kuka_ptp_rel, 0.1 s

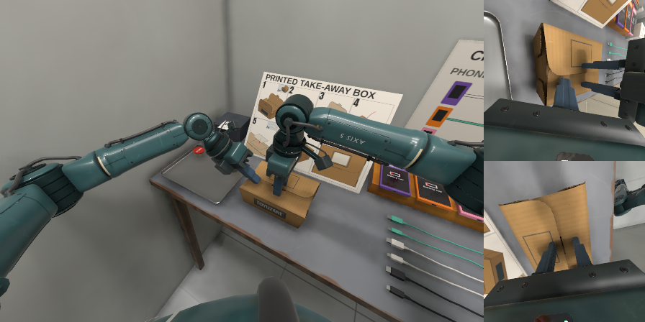R joints 83 20 -82 90 -97 95 3, 470 -41 83, 0 0 -100, -92 40 0, 32. L joints 65 36 -67 94 97 -65 18, 487 28 84, 1 -68 -74, -52 -63 58, 0. Torso joints 324. Base. Head 8 40. Camera 113 12 462, 76 11 -64, 14 -99 0

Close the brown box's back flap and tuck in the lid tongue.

R: PTP_REL {A1 -0.17, A2 -0.01, A3 -0.10, A4 -0.04, A5 -0.15, A6 -0.16, A7 -0.03}
L: GRIP(0.1)
